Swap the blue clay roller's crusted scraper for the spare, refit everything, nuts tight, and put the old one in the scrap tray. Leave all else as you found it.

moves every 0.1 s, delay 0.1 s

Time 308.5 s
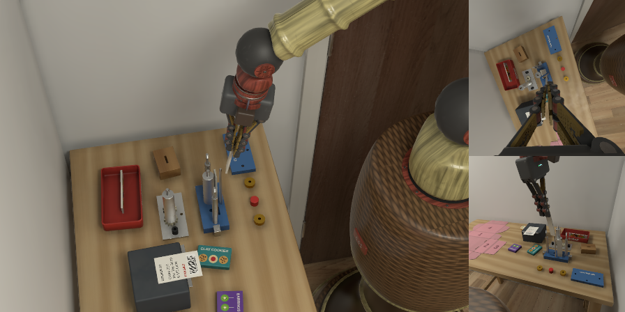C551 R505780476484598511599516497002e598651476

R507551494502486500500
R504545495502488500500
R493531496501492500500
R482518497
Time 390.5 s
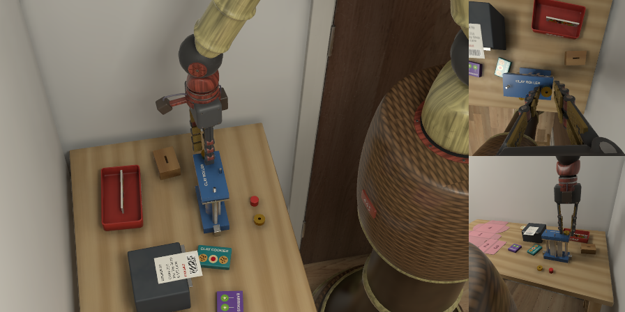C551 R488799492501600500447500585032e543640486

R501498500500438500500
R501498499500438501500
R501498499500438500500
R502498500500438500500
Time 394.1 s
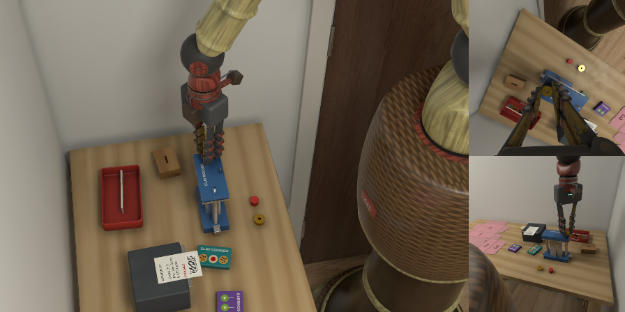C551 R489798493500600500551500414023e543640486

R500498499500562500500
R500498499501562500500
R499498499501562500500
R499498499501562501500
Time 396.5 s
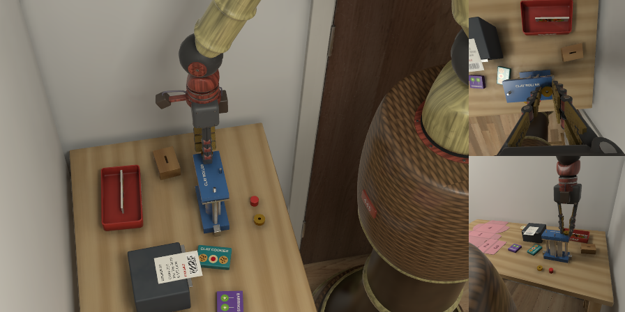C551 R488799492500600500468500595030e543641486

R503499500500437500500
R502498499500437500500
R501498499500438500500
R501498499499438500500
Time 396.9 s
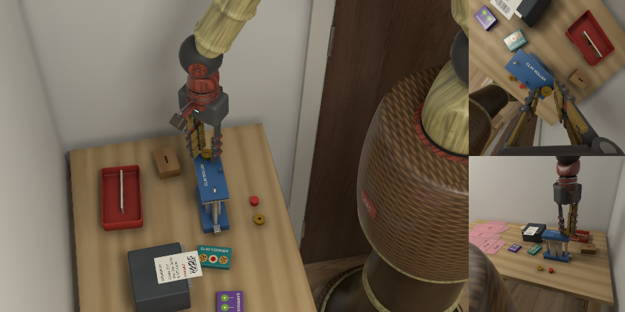C551 R488799492500600501406500533032e543641486

R502499500499438500500
R502498500500438501500
R502498500500438501500
R501498499500438500500
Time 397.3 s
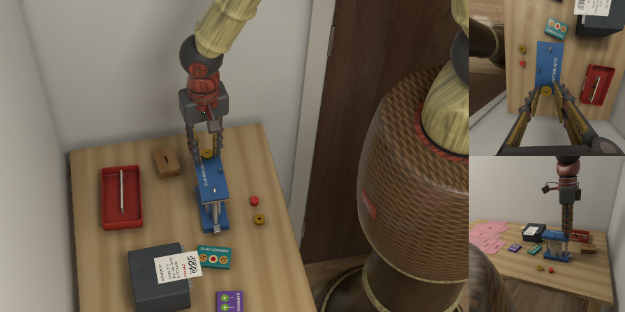C551 R488799492499600500415500447032e544640486

R501499499500438499500
R501499499500438500500
R501498500499438500500
R502498500499438500500
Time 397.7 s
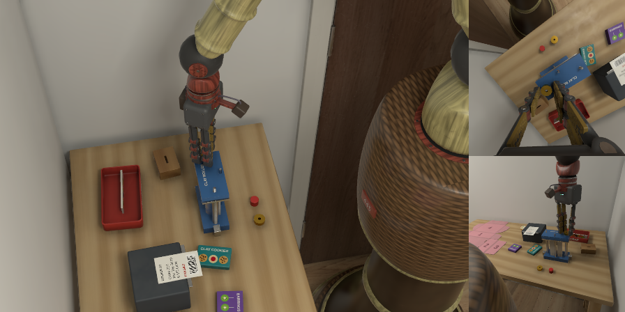C551 R488799492500600500488500401032e543640486

R502498500500437501500
R501499500500437501500
R501498499500438500500
R501499499500438500500
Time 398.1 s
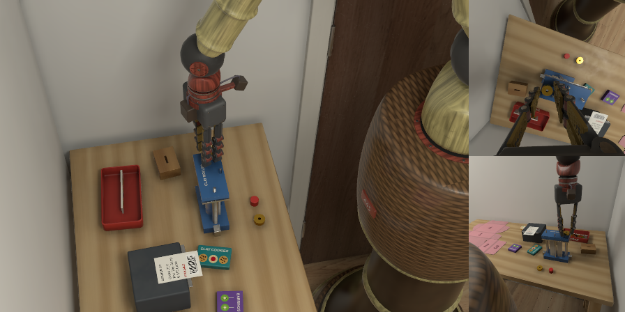C551 R488799492500600500570500429032e543641486

R501498499500438500500
R502498500500438500500
R501498500500438501500
R501498499499438501500
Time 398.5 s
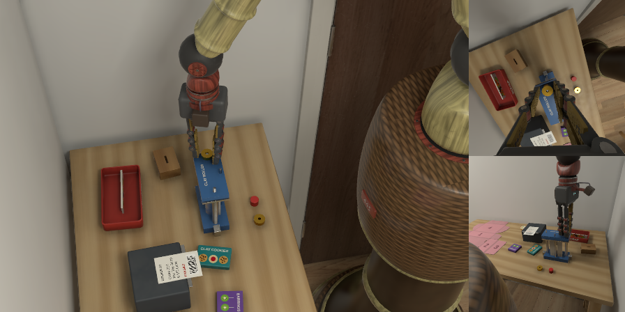C551 R488799492500600500599500511032e544641486

R502498499499438500500
R502499500500438500500
R501499500500442500485
R501498499500462500500
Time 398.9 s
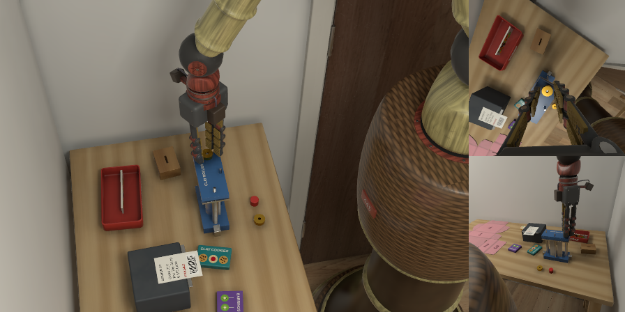C551 R488799492500600500554500584032e543641486

R501498499500489500500
R502498499500522500500
R502498500500547500500
R501498499500560501500
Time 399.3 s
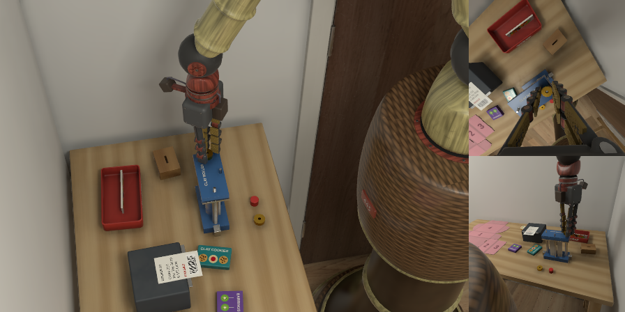C551 R488799493501600500554500584025e543641486

R501498499501563500500
R501498499501563500500
R500498499500562500490
R501498499500562500500
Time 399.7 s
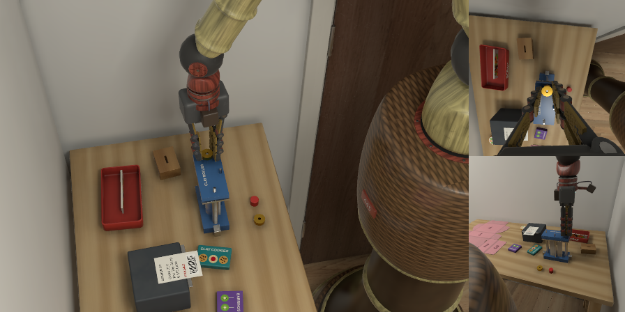C551 R488799492500600500599500511023e544641486

R501498499500562500500
R501498499500562500500
R501499499500562500500
R500499499500563500500
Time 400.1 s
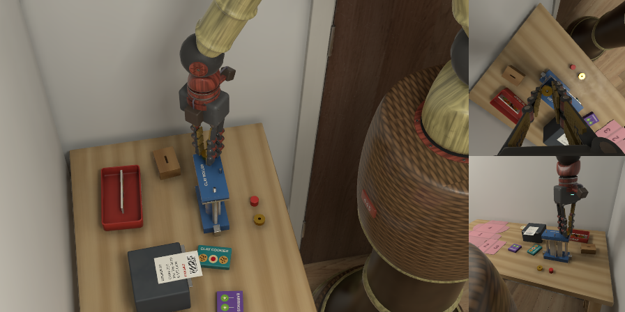C551 R488799492500600500571500429023e544641486

R500499499501563500500
R500499499501562500500
R500499499500562500500
R500498499500562501500
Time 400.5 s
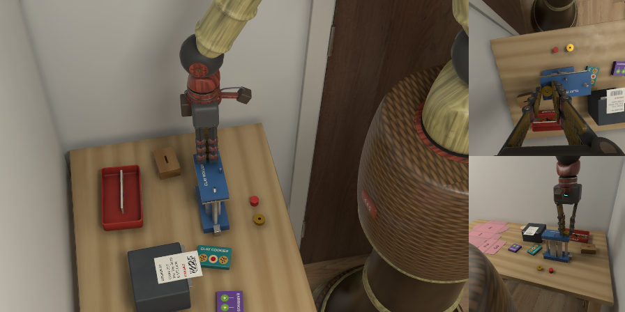C551 R489799493500600500489500401023e543641486

R500499499501562501500
R500499499501562500500
R500499499501562500500
R500499499500563500500
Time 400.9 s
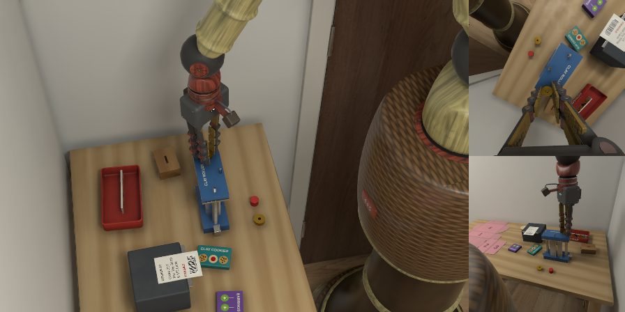C551 R489799492500600500415500447023e543641486

R499499499501563500500
R499499499501562500500
R499499499500562500500
R499499499500562501500
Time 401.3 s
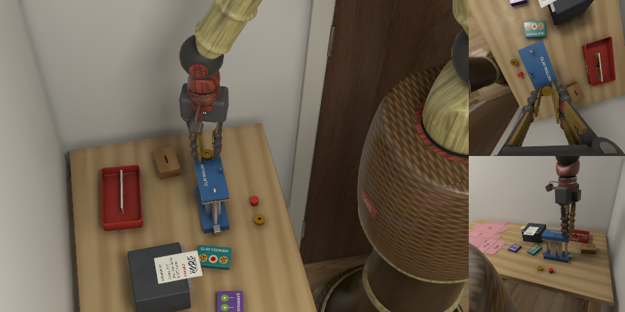C551 R489799492501600500406501533023e543641486

R499499500501562501500
R499499500501562500500
R500499500501558500500
R500499500501538501500
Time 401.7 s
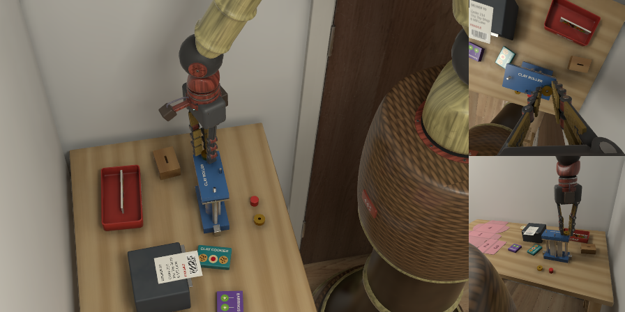C551 R489799492501600500466501594023e543641486

hold
hold
hold
R500498500500500501510
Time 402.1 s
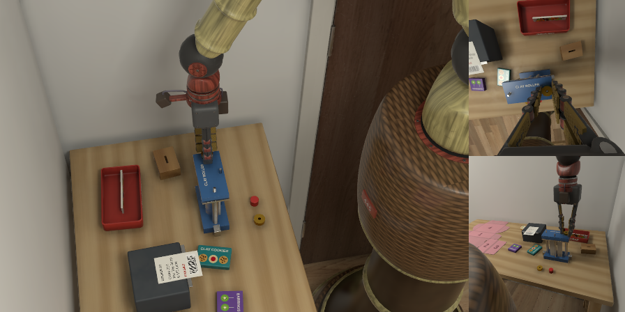C551 R489799492501600500489500599023e543641486

R500498500500495501509
R500498500500474501500
R500498500500452501500
R501499500500441500500
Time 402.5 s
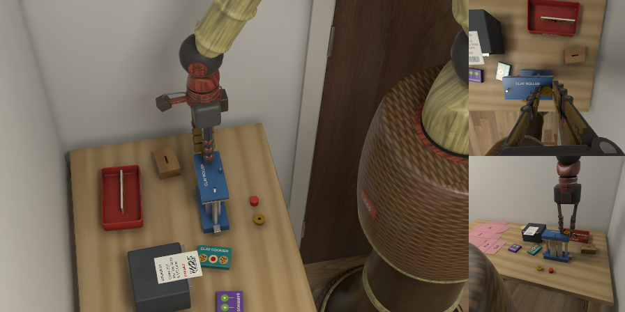C551 R488799492500600500456500590032e543641486

R502499500500439500500
R502498499500439500500
R502498499500439501500
R501498499500439501500
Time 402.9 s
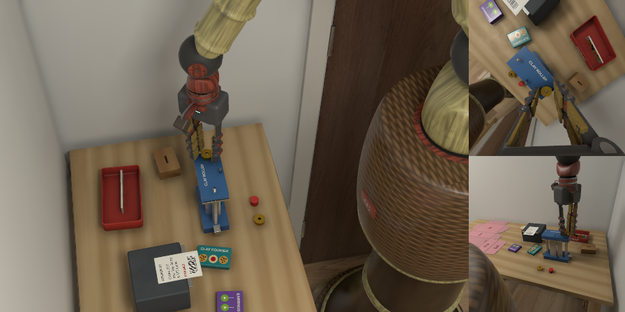C551 R488799492500600500403500523032e544641486

R501498500500439500500
R501498500500439500500
R501498500499439500500
R502498499499439500500
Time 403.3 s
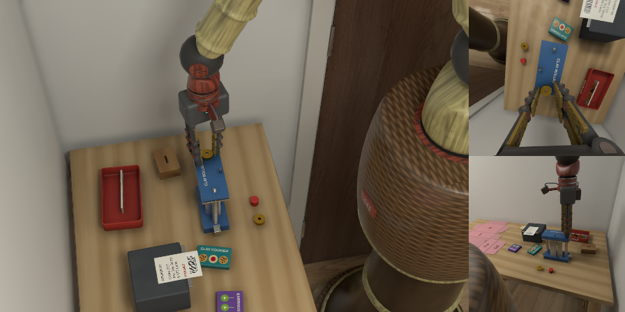C551 R488799492500600500420500440032e544641486

R502498499500439500500
R502499500500438500500
R501499500500438500500
R501498500500439500500
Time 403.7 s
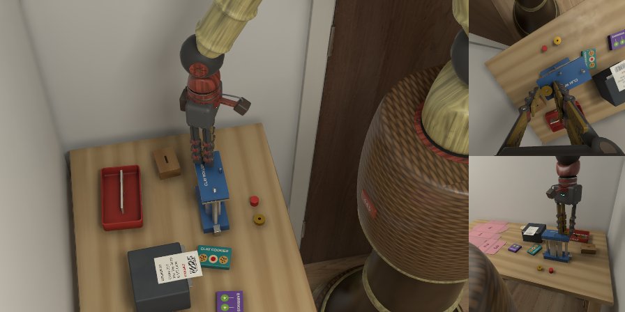C551 R488799492500600500496500400032e544641486

R501498499500439501500
R501498499500439501500
R501498499500443500480
R501498500500463500500
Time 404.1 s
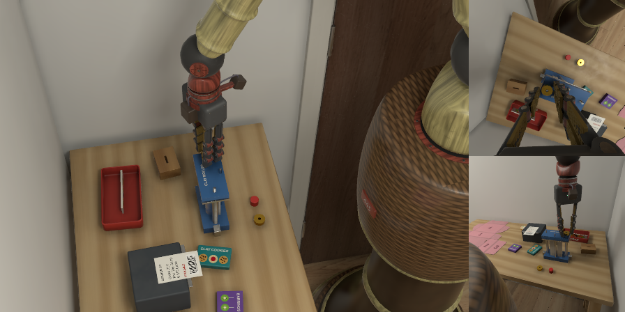C551 R488799492500600500573500432032e544641486

R501498500500485500500
hold
hold
hold
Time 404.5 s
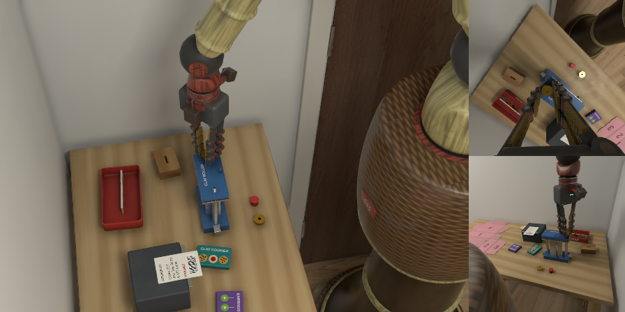C551 R488799492500600500582500442024e544641486

hold
hold
R501498499500525500500
R501498499500550500500
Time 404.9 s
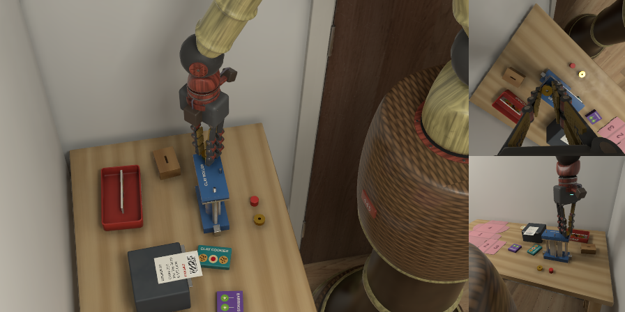C551 R488799492500600500574500432023e544641486

R501499499500561500500
R501499499500562500500
R501499499501562500500
R501499499501562500500
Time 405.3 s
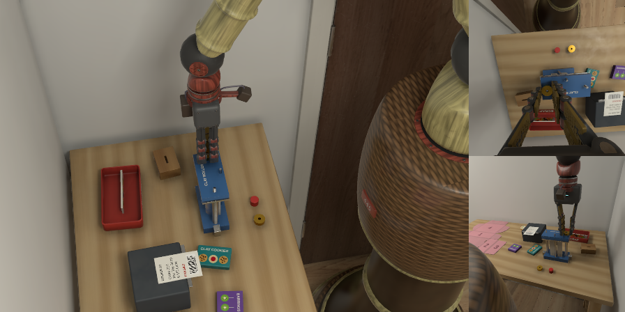C551 R488799493500600500494500400023e544641486

R501499499501562500500
R500499499500561500500
R500498499500551500500
R500498499501541500500
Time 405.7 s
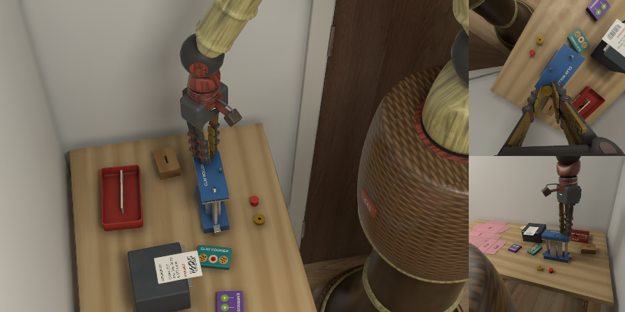C551 R489799493500600500422500437023e544641486

R500498499501535500500
R500498498501534500500
R500498499500534500500
R500498499500534500500
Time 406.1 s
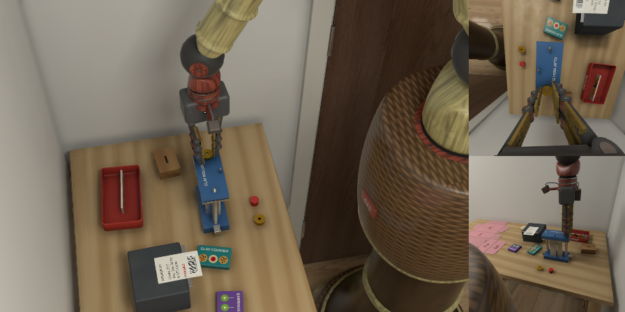C551 R489799493500600500402500482023e544641486

R499498499500534500500
R499498499500533500500
R501498499500490500500
hold
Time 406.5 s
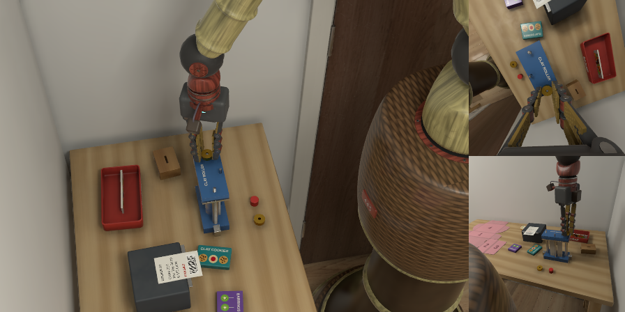C551 R489799493501600500400501509023e544641486

hold
hold
hold
R502498499500515500500
R501498499500531500500
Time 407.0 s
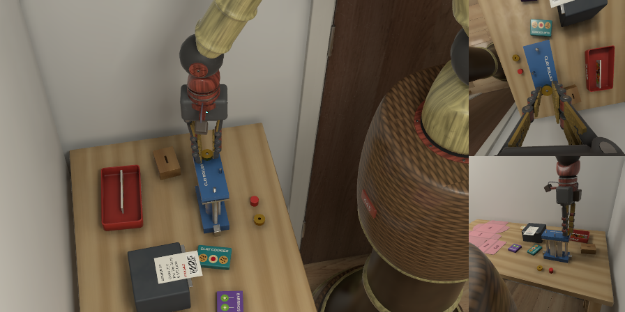C551 R489799493501600500400501500023e544641486

R501498499500540500500
R501498500500539501500
R501498500500526501500
hold
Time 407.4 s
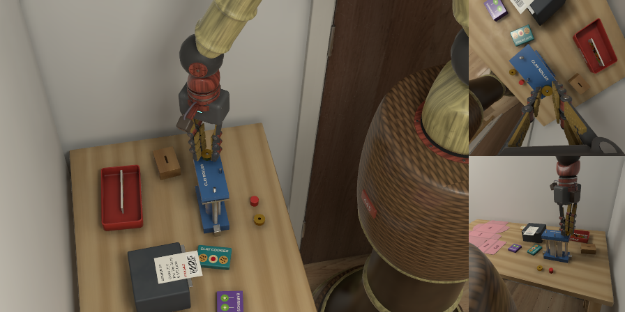C551 R489799492500600500413500550023e544641486

hold
hold
R502498501501514500500
R502498501501526500500
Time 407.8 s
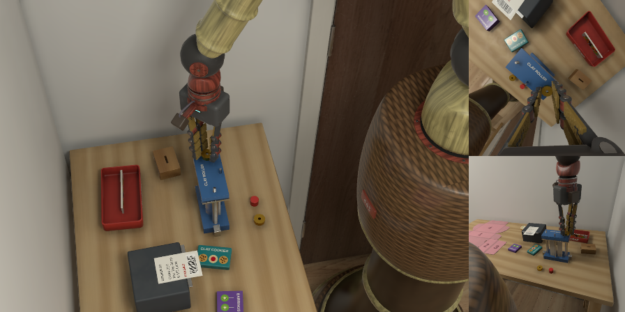C551 R489799492500600500416500554023e544641486

R502498501500521500500
R502498501500509499500
hold
hold
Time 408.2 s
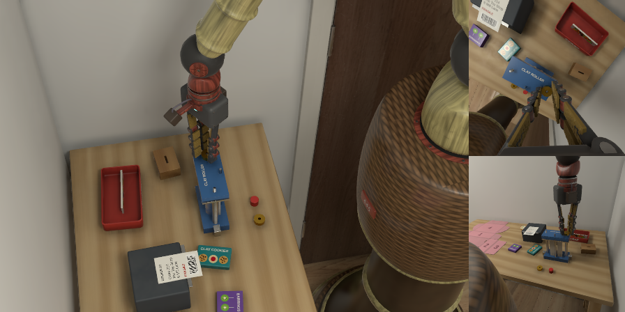C551 R488799492500600500430500572023e544641486

R501498500500500500500
hold
hold
hold
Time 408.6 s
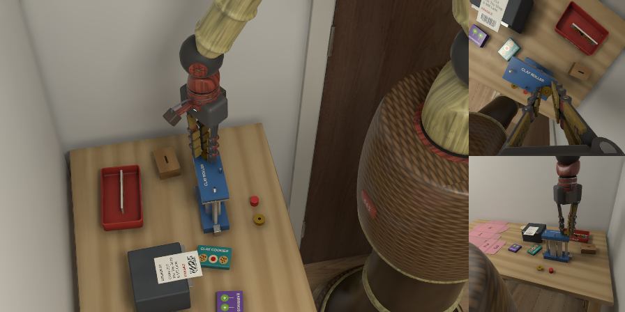C551 R488799492500600500430500572023e544641486

hold
hold
hold
hold
R501498500500500500511
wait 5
